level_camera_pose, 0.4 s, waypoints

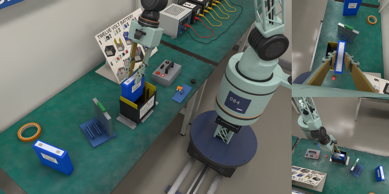R -30 710 815, -23 93 -30, -81 -1 59, 35. Base. Camera 932, 3 72 69, 100 -3 0
R492677454477593470419499559035 B500500500

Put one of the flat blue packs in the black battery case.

R493692454479594471419500558026
